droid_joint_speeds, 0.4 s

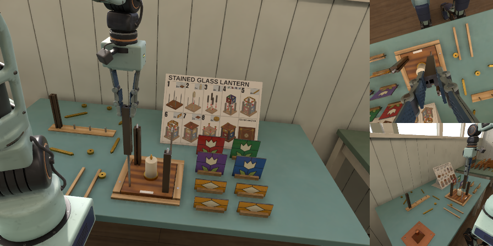R joints -25 -20 -42 121 -13 74 -12, 290 -140 317, 1 1 -100, 0 100 1, 22. Torso joints 357. Base. Camera -325 -319 657, 86 2 -51, 7 -99 8

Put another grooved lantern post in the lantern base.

[-0.09, 0.15, -0.23, 0.33, 0.01, -0.48, -0.07, 1.00, 0.001, 0.000, 0.000, 0.000]
